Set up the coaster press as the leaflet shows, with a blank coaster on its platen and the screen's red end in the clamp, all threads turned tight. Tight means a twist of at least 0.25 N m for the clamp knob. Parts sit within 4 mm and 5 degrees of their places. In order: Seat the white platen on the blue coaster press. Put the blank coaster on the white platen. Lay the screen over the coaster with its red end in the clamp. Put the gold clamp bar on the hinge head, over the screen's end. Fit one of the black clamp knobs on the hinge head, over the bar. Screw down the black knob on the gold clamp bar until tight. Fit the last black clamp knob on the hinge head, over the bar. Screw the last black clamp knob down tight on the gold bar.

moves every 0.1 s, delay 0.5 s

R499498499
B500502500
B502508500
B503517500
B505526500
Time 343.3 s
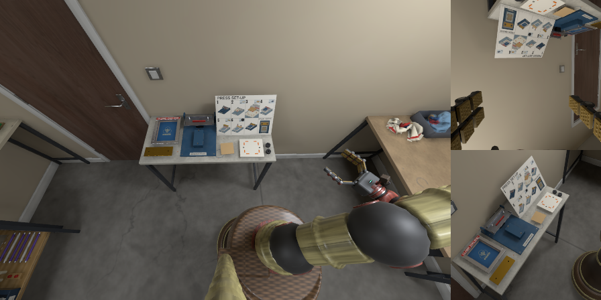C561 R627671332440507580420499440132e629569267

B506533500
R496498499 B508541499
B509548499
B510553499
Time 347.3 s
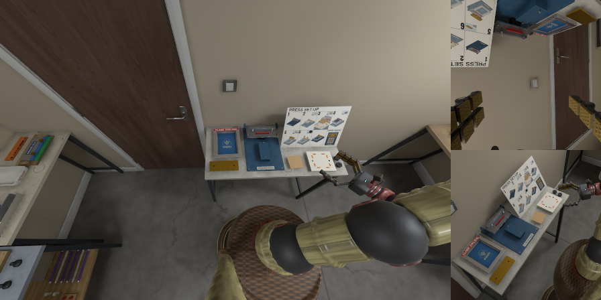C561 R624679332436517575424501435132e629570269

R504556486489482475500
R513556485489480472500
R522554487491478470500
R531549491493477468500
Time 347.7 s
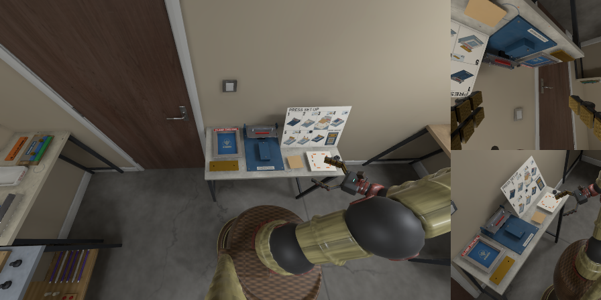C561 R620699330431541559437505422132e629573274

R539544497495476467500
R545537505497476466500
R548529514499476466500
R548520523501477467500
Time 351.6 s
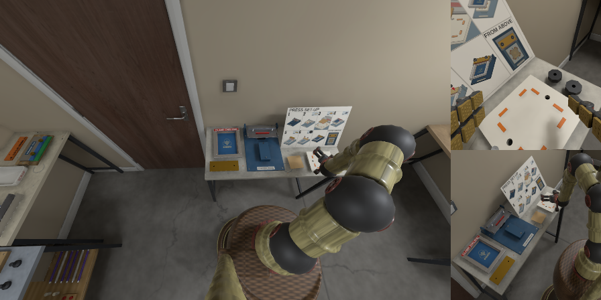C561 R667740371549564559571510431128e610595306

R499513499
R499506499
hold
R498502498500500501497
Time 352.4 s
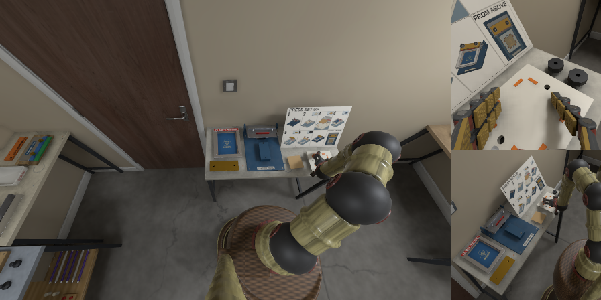C561 R668751371549564559571510430086e613606309

hold
hold
hold
hold
R497502497500497501500
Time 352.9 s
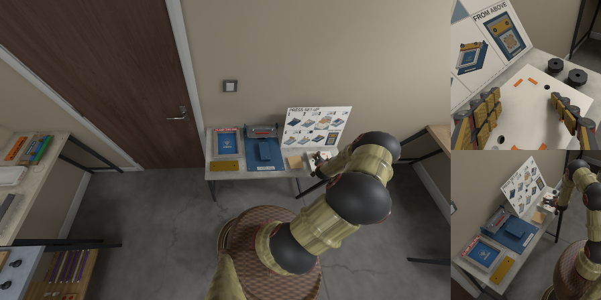C561 R668751371550564559571510430083e613606309

R497502495500494501500
R497502493499491501500
R497502492499489501500
R499502491499487500500
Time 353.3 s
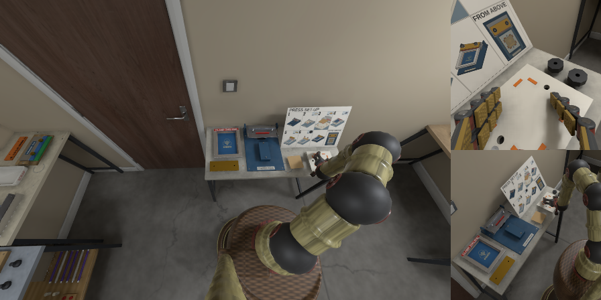C561 R668751371549564559571511430084e613606309

R499502490500485500500
R498502490500484500500
R497502489499484500500
R497502490499486500500
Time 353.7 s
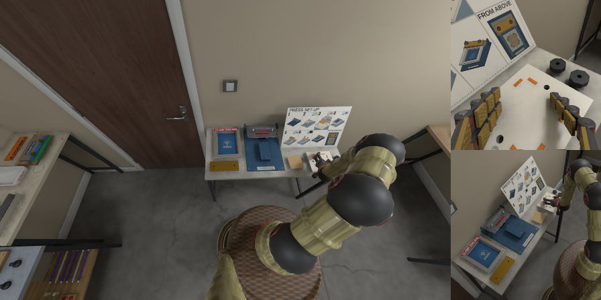C561 R668751370545564563576511436085e616606306

R497502490499488500500
R497502492499491500500
R497502495499494500500
R497502496
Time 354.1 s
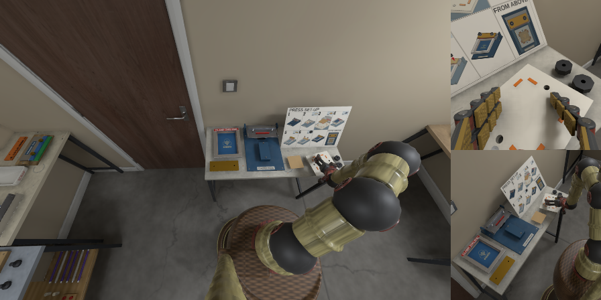C561 R668751367530563571588511453085e623606300

hold
hold
R497501498499500500505
R497499498499500500507
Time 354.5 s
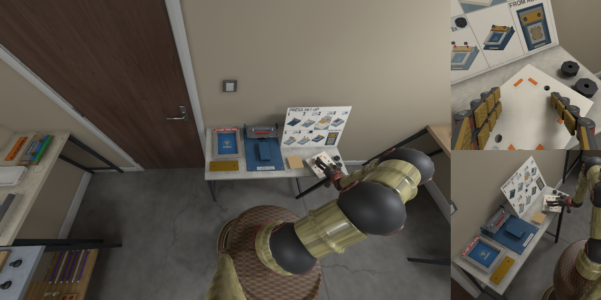C561 R668751364517563576595511469085e628607295

R497497498
R497494498
R498487496500500500500
R498482491501502501500
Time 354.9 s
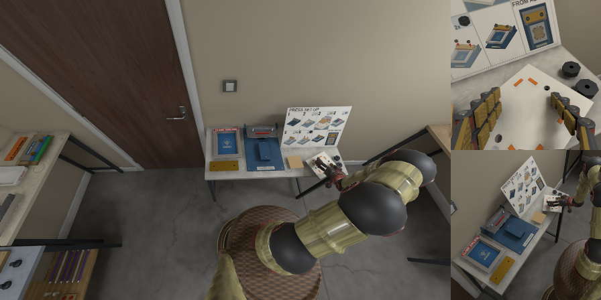C561 R668751364516563576595511471085e629607294

R496485475505507505495
R495492458510513509487
R493497446514517513500
R492499440517520515476
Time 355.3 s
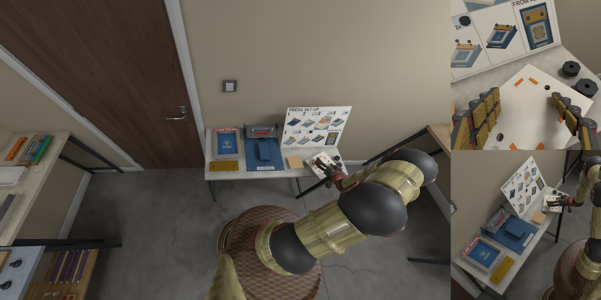C561 R667750363516564575595511471090e628606294

R489501442519521517500
R487502447521521519472
R487503458523520519500
R486505468525518520478
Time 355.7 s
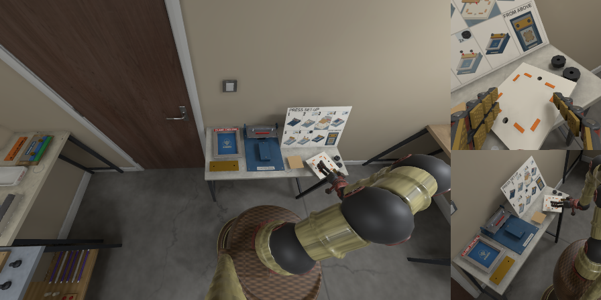C561 R665745350520558579589523460092e630602287

R486506480526516520500
R485506491526515520486
R486508504527514520500
R486510513527512520487
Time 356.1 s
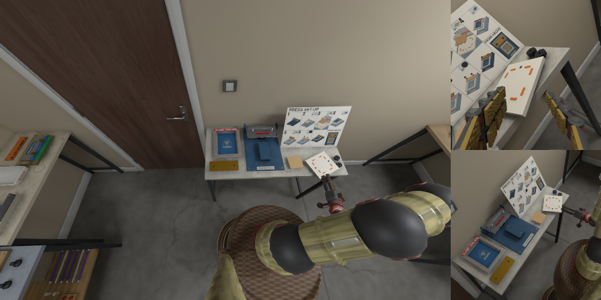C561 R661745328533542585563558448064e636610271

R487513520525509518500
R489515522521507514500
R492515516515504509500
R495513509509502505500
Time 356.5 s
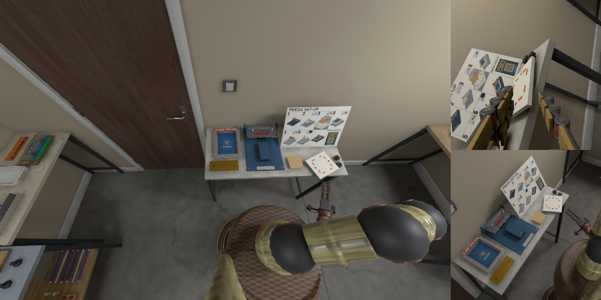C561 R655748322544520587529589465040e639628264

R498507503504501503500
R499502499
hold
hold
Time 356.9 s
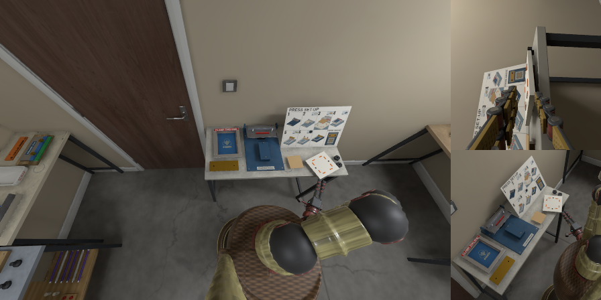C561 R651755330552503586503600495030e636648276

hold
R499498500
R499498500
R499498500
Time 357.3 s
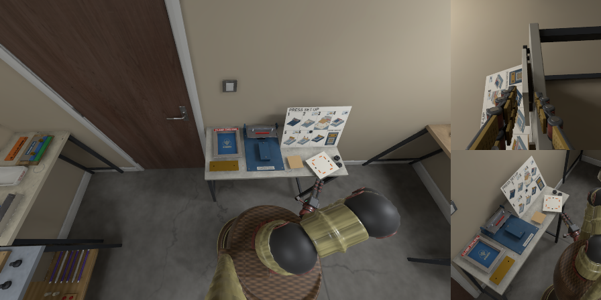C561 R650758331553500585499600500030e633655280

hold
hold
R503498504
R507497508501499499500
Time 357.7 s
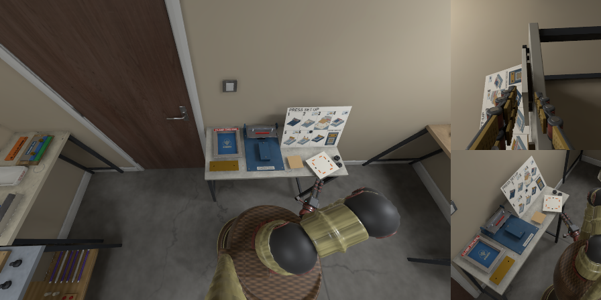C561 R650758331553500585499600500030e633655280

R509497511
R508498512
R506498511
R504498508
R502498504
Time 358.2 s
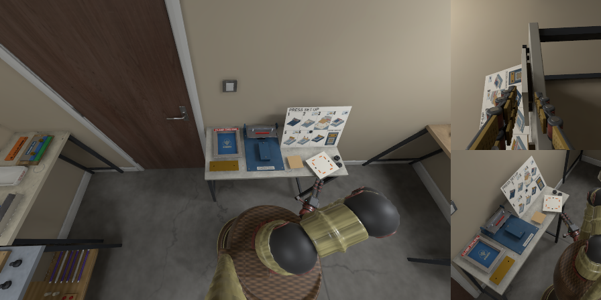C561 R651758332553500585499600500030e633655281

hold
hold
R499498499501500500470
hold
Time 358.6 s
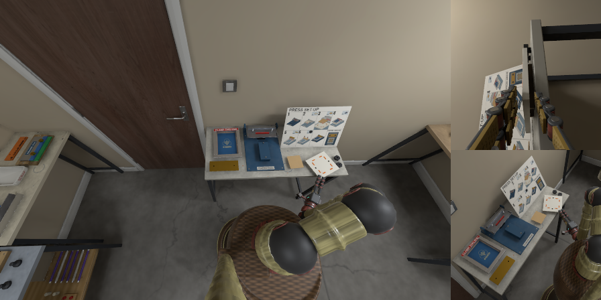C561 R655758338552499585500600501030e633655285

R499498499500500500500
hold
hold
hold
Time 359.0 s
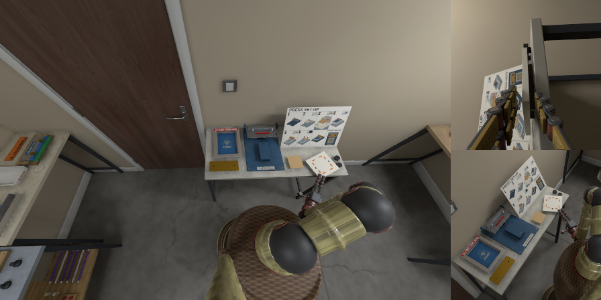C561 R655757339552499585500600501030e633655286

hold
hold
hold
hold
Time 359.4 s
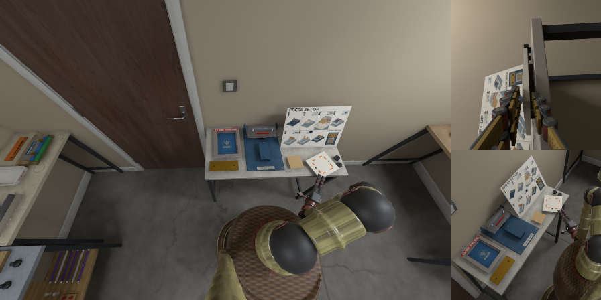C561 R655757339552499585500600501016e633655286

hold
hold
hold
hold
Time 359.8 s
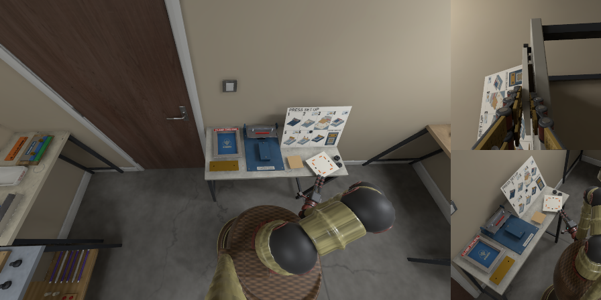C561 R655757339552499585500600501012e633655286

R499498498
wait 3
R499489499
R496480499500499500500
R487473500501493500500
R476472499501487499500
R467475501501483499500
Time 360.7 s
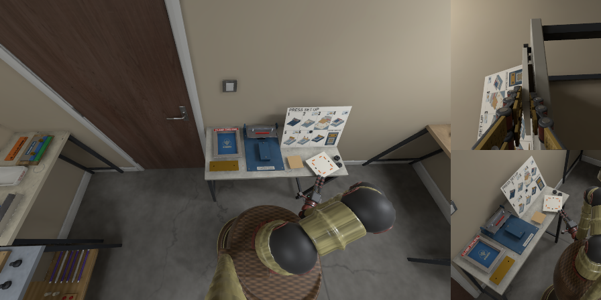C561 R655757338552499585500600501012e633655285

R461480504502481499500
R458485508502481499500
R456487511501481500500
R455488513501480500500
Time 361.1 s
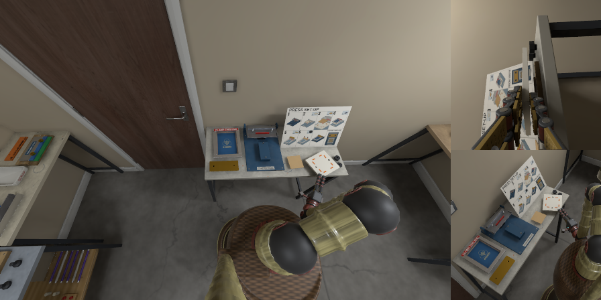C561 R653751338548501587499600500012e634647284

R454490515502480500500
R455490517502481500500
R454491519501481500500
R454493522501480500500
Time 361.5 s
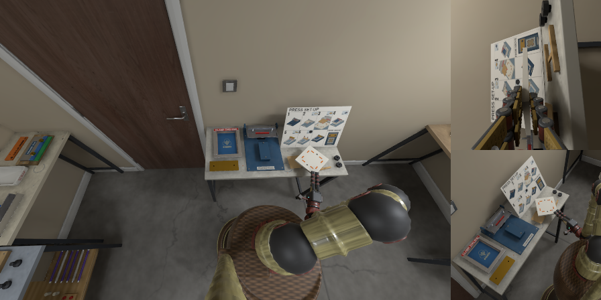C561 R638743341524500597500600500012e636640279

R455494524502480500500
R456496525501481500500
R458499526501481500500
R463503525501482500500
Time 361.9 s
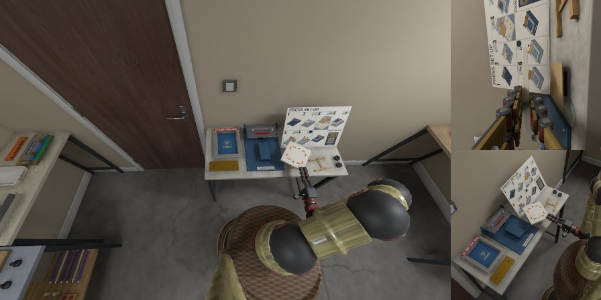C561 R619739347496500600499600500012e634636283

R469507521501484500500
R479510514501489500500
R489511507501494500500
R495507502
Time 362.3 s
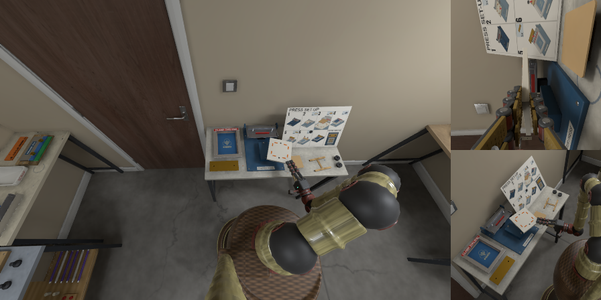C561 R600737357467500594499600500012e629633296

hold
hold
R499498499501499501500
R499500500
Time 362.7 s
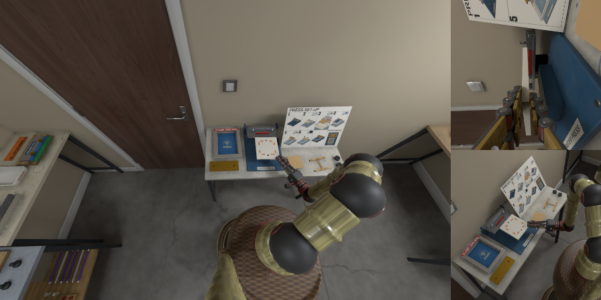C561 R588740366446499584500600500012e624636306

R500503500
R500504499501500501500
R500504498
R499503499501500501500
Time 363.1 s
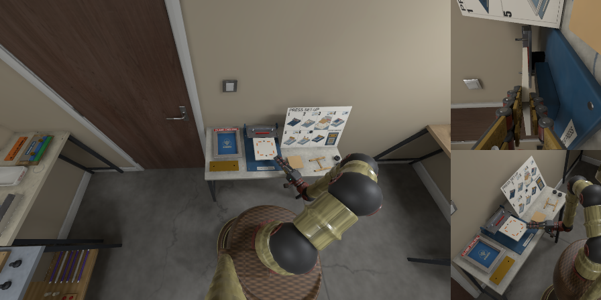C561 R586743367445499584500600500012e623638307

R499503499
R499504499
R499504499
R499503499
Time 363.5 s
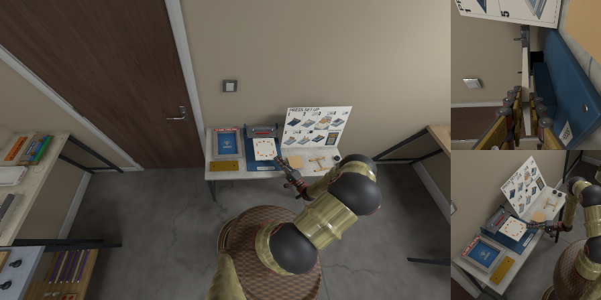C561 R587744367444499583499600501012e623641307

R499503499
hold
R499498499
hold
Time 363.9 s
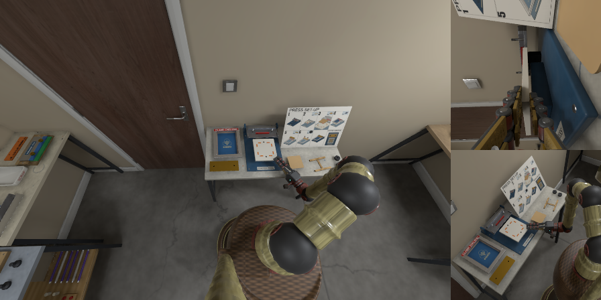C561 R587747367444498583498600501012e623644307

hold
hold
hold
hold
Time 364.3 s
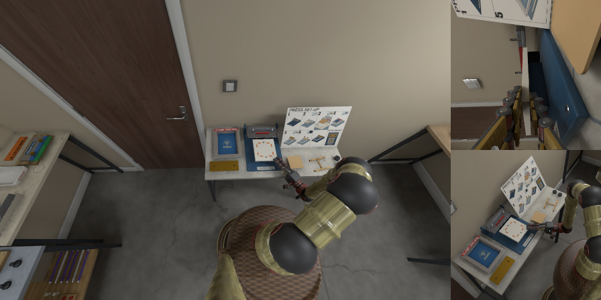C561 R587748367444497583497600502012e623646308

R499498499500500500516
hold
hold
hold
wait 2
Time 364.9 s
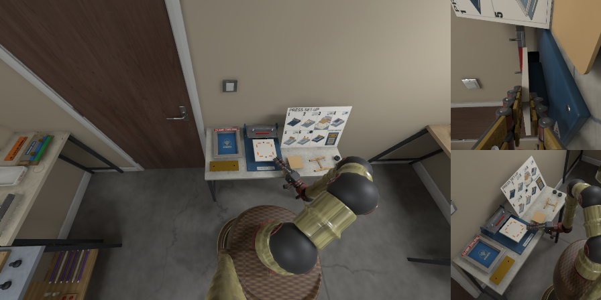C561 R587748367444498583498600501012e623645307

hold
hold
hold
hold
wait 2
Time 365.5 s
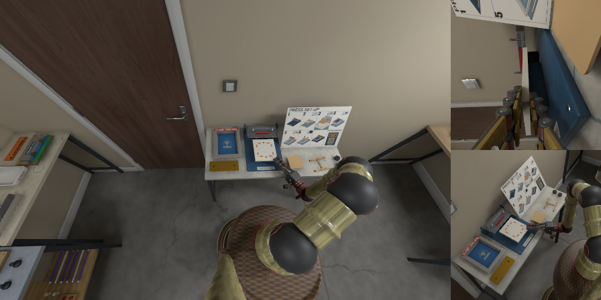C561 R587748367444498583498600501012e623644307

hold
hold
R504499492
R509499485500500499503
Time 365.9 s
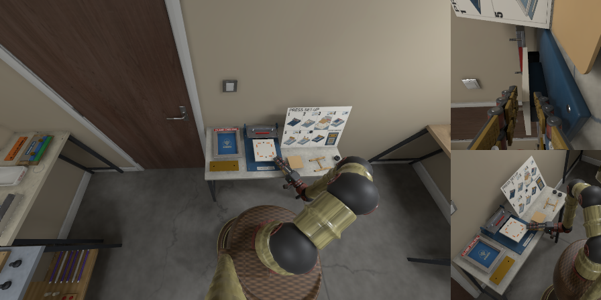C561 R587748367444498583498600501028e623645307

R513495483501501495500
R515491486501502489513
R517489493501504482500
R518489500501504476525
R518489504500503473500
R518490505500502473537
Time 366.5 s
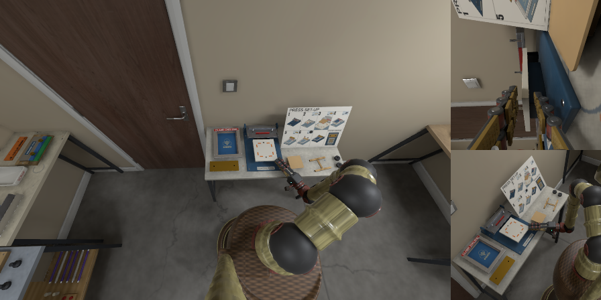C561 R590748363444499583499600501028e626645304

R518491505500501474500
R518492504499500475540
R519491504498499475500
R518492504498498474535
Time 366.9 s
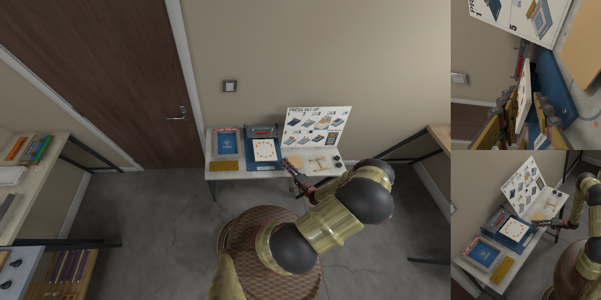C561 R597744362451513586528596502028e628633300

R518493505497498474500
R517494505496497475529
R518495504496495475500
R518498503495494475520
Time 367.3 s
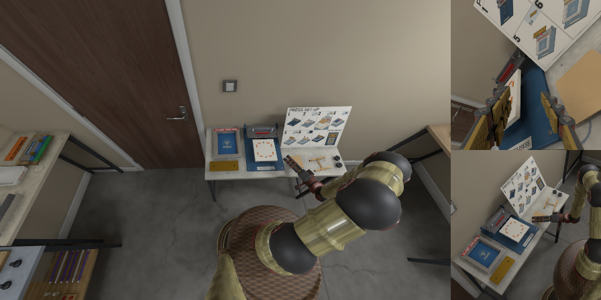C561 R606741364460531586563578501057e625617298

R517502503494494475500
R515506503494494477500
R509509502496496484500
R504511500497498491500
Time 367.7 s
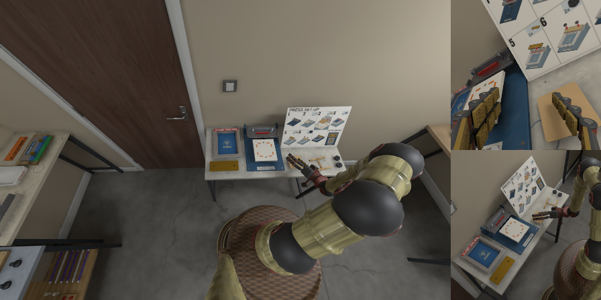C561 R614739366472548583588548502092e620604298

R501507499498499495500
hold
R499498499
hold
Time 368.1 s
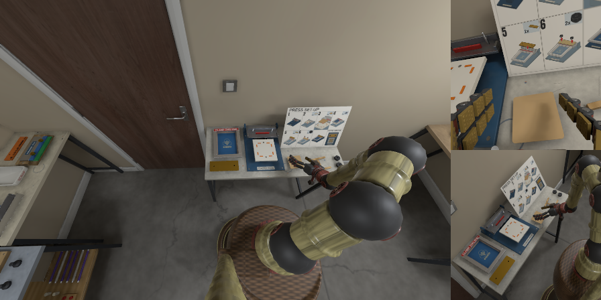C561 R622741368484562577598515509108e614597298

R499500499
R499507500501501501500
R500515500
R500518500500501501500
R501516500
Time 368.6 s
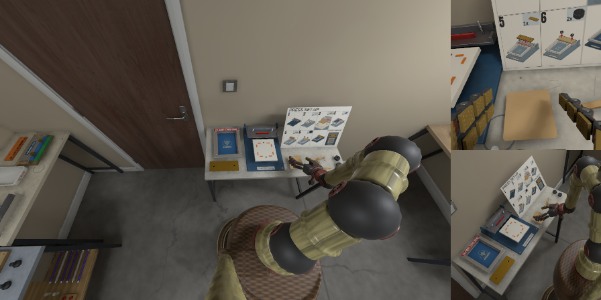C561 R622744368486565575599509510108e613598299

R499509499
R498501498500500500500
hold
R499498499500500500480
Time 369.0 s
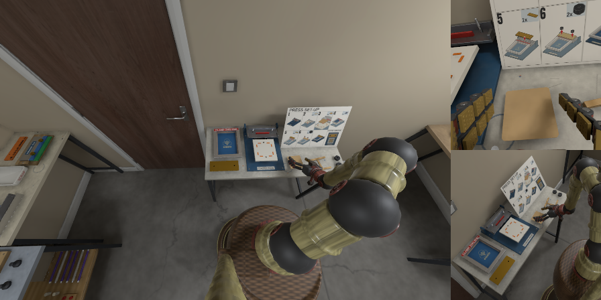C561 R623748368486564576599510509108e614602300

hold
hold
hold
hold
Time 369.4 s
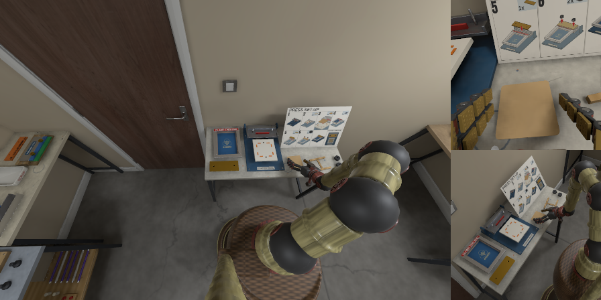C561 R623753368486564576599511509108e615606301

hold
hold
hold
R499498499500500500494
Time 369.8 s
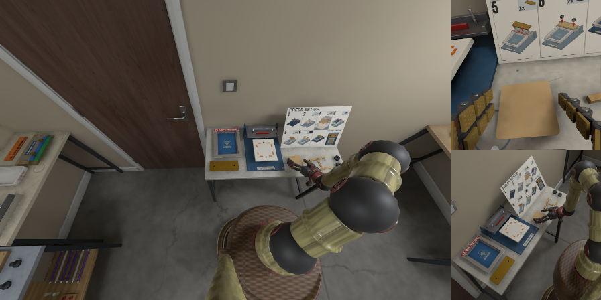C561 R623753368486564576599511509104e615606301

hold
hold
hold
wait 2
R499490499
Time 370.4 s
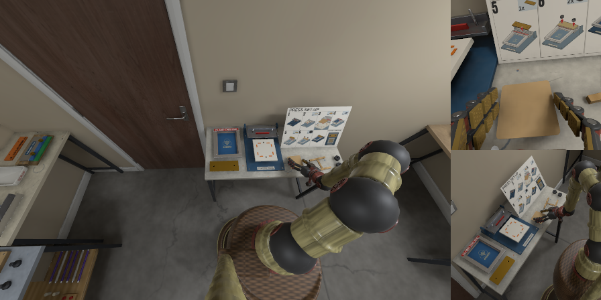C561 R623753368486564576599511509093e615606301

R496481500
R487474503
R476472507500501500500
R465474511
R458478514501501500500
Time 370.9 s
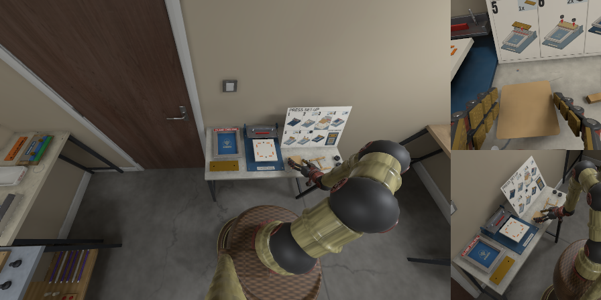C561 R623753368486564575599511509092e615606301

R455481515e464486511
R454484514501501500500
R454486514
R454487515500501500500
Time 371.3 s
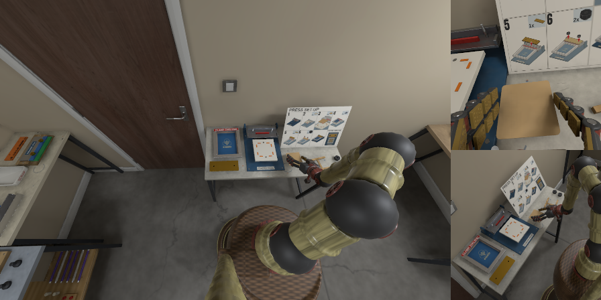C561 R616742371487564575599511507092e609597302

R453491515
R453494515500501500500
R458500513
R465506510501500500500
